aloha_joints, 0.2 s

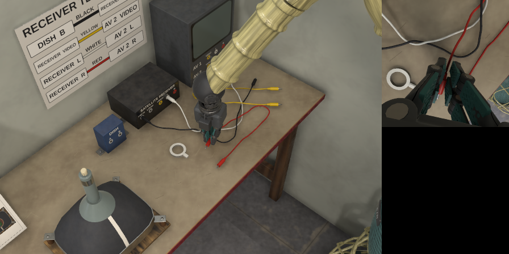R joints 147 2 7 115 -22 -35 -57, 665 -205 67, -1 -12 -99, -98 17 -1, 10. Torso joints 440. Base. Camera 465 620 1119, 20 -61 -77, -96 -27 -3
[2.562, 0.042, 0.122, 2.009, -0.390, -0.616, -0.990, 0.09, 0.440, 0.000, 0.000, 0.000]

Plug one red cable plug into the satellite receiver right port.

[2.579, 0.045, 0.080, 1.957, -0.289, -0.694, -0.869, 0.00, 0.440, 0.000, 0.000, 0.000]
